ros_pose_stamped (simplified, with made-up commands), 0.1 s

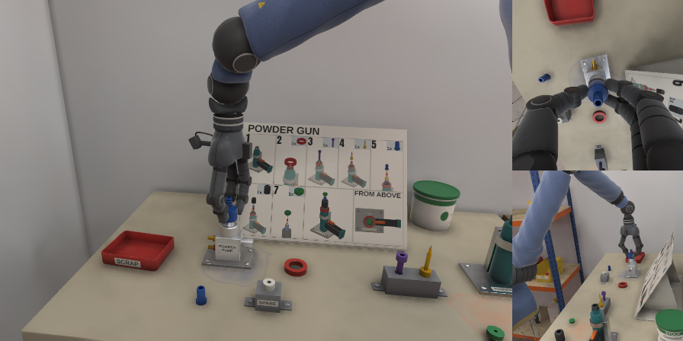R 612 -518 126, 1 -1 -100, 9 -100 1, 24, tips 0 -26 176, 15 20 178, -15 21 178. Base. Camera 261 76 468, 41 -84 -35, -90 -44 3
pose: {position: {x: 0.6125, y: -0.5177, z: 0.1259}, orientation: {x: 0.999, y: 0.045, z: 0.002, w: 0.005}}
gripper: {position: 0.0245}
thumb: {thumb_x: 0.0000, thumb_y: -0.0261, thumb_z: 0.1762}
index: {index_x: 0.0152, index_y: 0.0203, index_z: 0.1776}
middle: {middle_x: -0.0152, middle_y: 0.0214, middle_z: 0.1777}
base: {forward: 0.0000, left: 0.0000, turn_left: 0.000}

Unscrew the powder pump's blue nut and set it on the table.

pose: {position: {x: 0.6128, y: -0.5181, z: 0.1301}, orientation: {x: 0.999, y: 0.044, z: 0.003, w: 0.004}}
gripper: {position: 0.0121}
thumb: {thumb_x: 0.0000, thumb_y: -0.0271, thumb_z: 0.1762}
index: {index_x: 0.0152, index_y: 0.0213, index_z: 0.1776}
middle: {middle_x: -0.0152, middle_y: 0.0224, middle_z: 0.1777}
base: {forward: 0.0000, left: -0.0001, turn_left: 0.000}
